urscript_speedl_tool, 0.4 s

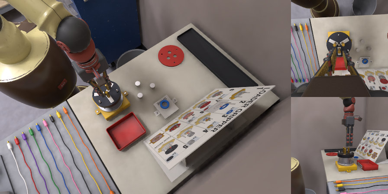R -190 601 314, 1 100 0, 81 0 58, 24. Base. Camera 784, -5 91 41, 100 5 0

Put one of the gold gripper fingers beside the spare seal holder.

speedl(in_tool([-0.001, 0.002, 0.061, 0.00, 0.00, 0.00]), a=5)
rq_move(209)
set_base([0.000, 0.000, 0.000])
